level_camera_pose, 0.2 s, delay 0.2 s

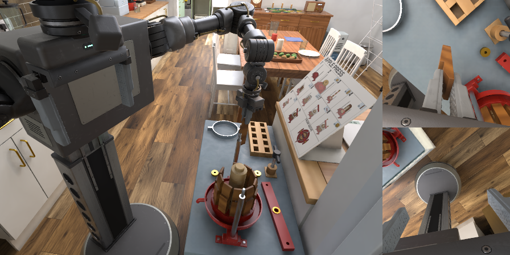R -139 186 279, 0 100 0, -53 0 -85, 110. L 236 519 756, 1 100 0, 47 0 -88, 11. Base. Camera 1502, 1 60 80, 100 -1 0
R465546320500600500447500415110 L559630439501600500547500412011 B500500500

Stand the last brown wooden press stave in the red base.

L539629415500600500547500412000
